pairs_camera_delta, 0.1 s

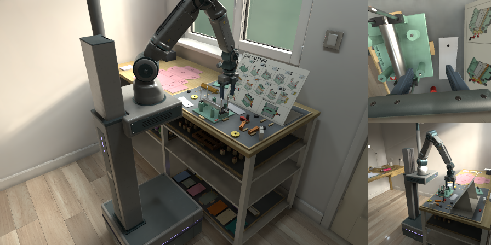R 236 -152 1437, 2 85 52, 82 -31 48, 64. Base. Camera 738, -2 -85 -52

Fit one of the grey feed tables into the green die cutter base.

position x=+40 y=+5 z=+21 rotation rx=+0.0 ry=+1.7 rz=+1.0 grip=+5 | base forward=+0 left=+0 turn_left=+0.0
